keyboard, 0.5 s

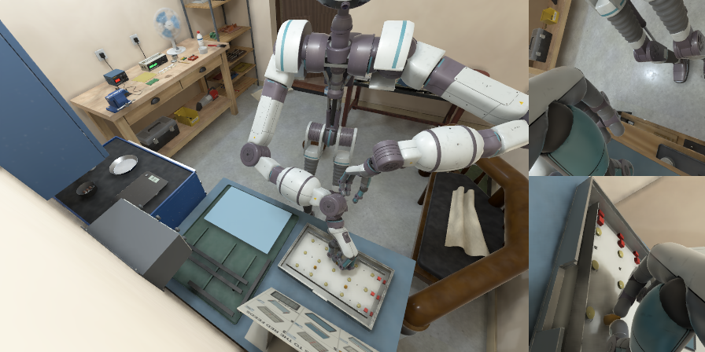R 189 974 368, -34 89 -31, 54 -8 -84, 0, tips 24 45 134, 28 69 136, 9 56 79. L 277 818 592, -21 90 -38, 39 -28 -88, 33, tips 21 -32 153, 30 -85 155, 6 -85 154. Base. Camera 992, -8 74 67, 99 10 0

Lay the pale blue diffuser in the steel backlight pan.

R> z4 thumb 0 -8 1 index -1 9 1 middle 0 -2 8 L> x1
